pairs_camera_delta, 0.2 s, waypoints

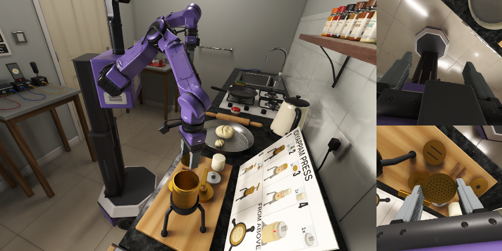R 4 112 586, -6 85 53, -41 -50 76, 59. L 5 -346 919, -6 85 52, 10 53 -84, 94. Camera 542, 6 -85 -52

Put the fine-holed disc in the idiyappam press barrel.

R: position x=+8 y=-28 z=-63 rotation rx=-0.1 ry=+0.0 rz=+0.0 grip=-3 | L: position x=+0 y=+0 z=+0 rotation rx=+0.0 ry=-0.1 rz=-0.1
